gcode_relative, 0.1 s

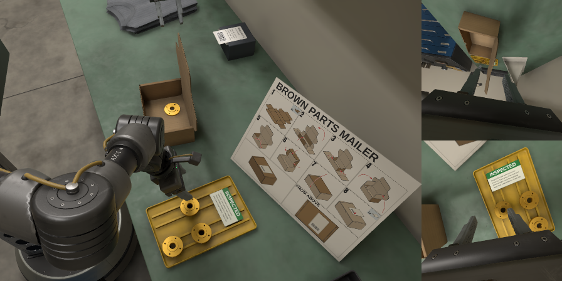R 543 -264 103, 34 1 -94, 3 -100 0, 68. L 606 234 246, 0 -79 -62, 100 0 0, 50. Base. Camera 520 -661 899, 13 54 -83, 97 -23 0

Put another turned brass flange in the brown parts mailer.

T1 G91 G1 X0.6 Y-3.9 Z-4.0
T2 G91 G1 X0.0 Y-0.4 Z0.1
